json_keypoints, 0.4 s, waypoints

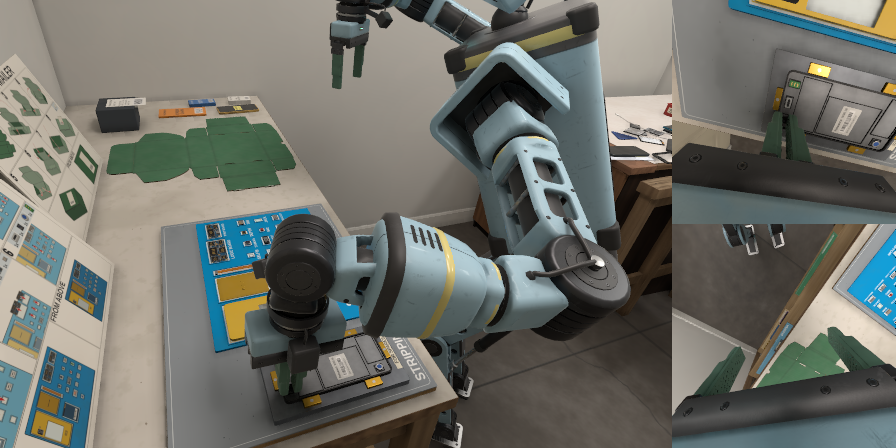R 425 77 271, 0 0 -100, 0 100 0, 110. L 219 707 44, 6 5 -100, -70 -71 -7, 7. Base. Camera 50 990 518, 32 -77 -56, -91 -42 5
{"right": {"points": [424.9, 77.2, 391.1, 425.0, 12.2, 271.1, 425.0, 142.2, 271.1]}, "left": {"points": [212.4, 701.0, 163.7, 209.7, 697.0, 43.0, 228.7, 716.3, 45.0]}, "base": [0.0, 0.0, 0.000]}

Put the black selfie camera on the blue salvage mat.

{"right": {"points": [424.9, 77.0, 391.3, 424.9, 12.0, 271.3, 425.0, 142.0, 271.3]}, "left": {"points": [311.8, 603.8, 183.4, 306.0, 597.9, 63.0, 324.5, 616.4, 64.1]}, "base": [0.0, -0.1, 0.000]}
